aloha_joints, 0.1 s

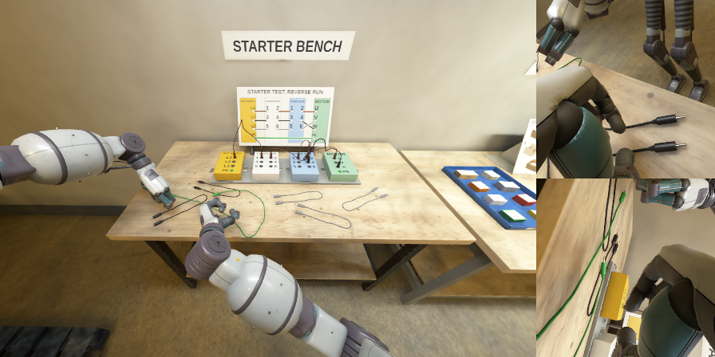R joints 36 5 -59 117 -38 -75 -22, 595 141 92, 78 -46 -43, 53 84 5, 11, tips 24 36 133, 26 81 135, 9 54 92. L joints 108 57 -112 76 130 -81 -112, 646 425 43, -5 4 -100, 51 86 1, 11, tips 24 -36 133, 26 -81 135, 9 -54 92. Torso joints 506. Base. Head 0 43. Camera 180 0 622, 73 0 -68, 0 -100 0
[1.880, 0.999, -1.959, 1.324, 2.275, -1.421, -1.952, 0.09, 0.024, -0.036, 0.133, 0.026, -0.081, 0.135, 0.009, -0.054, 0.092, 0.634, 0.085, -1.025, 2.049, -0.666, -1.309, -0.378, 0.09, 0.024, 0.036, 0.133, 0.026, 0.081, 0.135, 0.009, 0.054, 0.092, 0.506, 0.000, 0.000, 0.000, -0.002, 0.750]

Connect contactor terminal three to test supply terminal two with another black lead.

[1.869, 1.012, -1.959, 1.326, 2.270, -1.417, -1.966, 0.09, 0.024, -0.036, 0.133, 0.026, -0.081, 0.135, 0.009, -0.054, 0.092, 0.634, 0.085, -1.025, 2.049, -0.665, -1.309, -0.379, 0.10, 0.024, 0.036, 0.133, 0.026, 0.081, 0.135, 0.009, 0.054, 0.092, 0.506, 0.000, 0.000, 0.000, 0.000, 0.750]
